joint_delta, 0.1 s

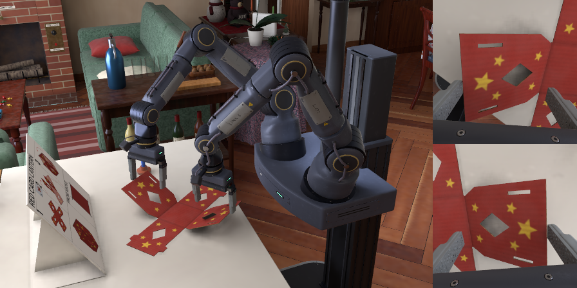R joints -2 46 10 85 -30 52 -9, 553 -131 90, 8 8 -99, 60 -80 -2, 110. L joints -24 37 -7 109 -13 44 66, 402 74 87, -8 -8 -99, 60 -80 2, 110. Torso joints 504. Base. Camera 815 1215 893, -31 -84 -45, -93 36 -3

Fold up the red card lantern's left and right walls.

R524540499483498475479500 L525524495530494428484500 B500500500
